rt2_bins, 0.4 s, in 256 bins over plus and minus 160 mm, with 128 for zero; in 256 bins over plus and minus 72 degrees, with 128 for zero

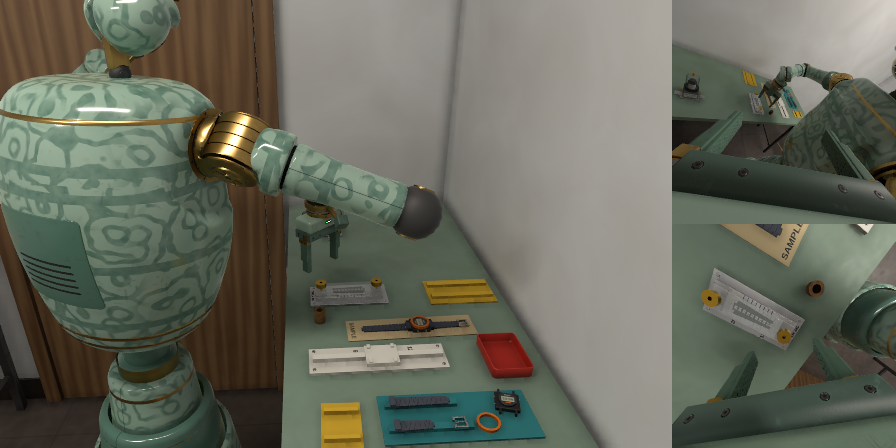R 312 -256 904, 1 1 -100, -95 32 0, 77. L 350 212 1220, -12 -95 -30, -92 -1 39, 110. Base. Camera -622 -736 1499, 82 38 -43, 43 -90 0

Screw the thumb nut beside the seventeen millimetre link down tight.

0 127 127 164 127 128 163 69 128 128 128 128 128 128 0 128 128 128
